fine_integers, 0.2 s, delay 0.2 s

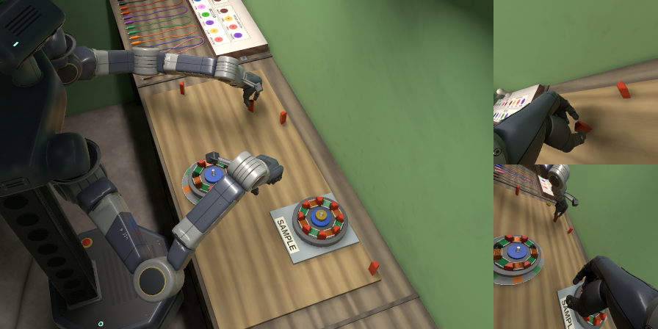R 504 -279 998, 0 1 -100, 71 71 0, 12, tips 15 28 124, 15 67 125, 7 43 74, -10 40 66, -21 39 60. L 648 157 863, 0 0 -100, -84 -55 0, 13, tips 15 -27 125, 15 -67 125, 6 -44 74, -9 -40 66, -21 -39 59. Base. Camera 221 -947 2011, 22 58 -79, 94 -34 0
50407,-27933,99790,-11997,-28979,-100,1220,1511,2773,12433,1497,6650,12525,665,4335,7411,-976,3997,6592,-2129,3873,5954,64825,15685,86282,27598,-14962,-56,1304,1513,-2713,12472,1539,-6661,12487,646,-4373,7391,-948,-4047,6602,-2137,-3865,5923,0,0,0

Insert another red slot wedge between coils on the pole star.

50397,-27957,99786,-11998,-28982,-99,1190,1523,2757,12436,1488,6615,12522,659,4346,7434,-978,4002,6610,-2103,3887,5867,64822,15764,86119,27595,-14971,-34,575,1513,-3313,12472,1539,-6361,12587,640,-4383,7412,-949,-4037,6566,-2119,-3865,5926,1,-2,1
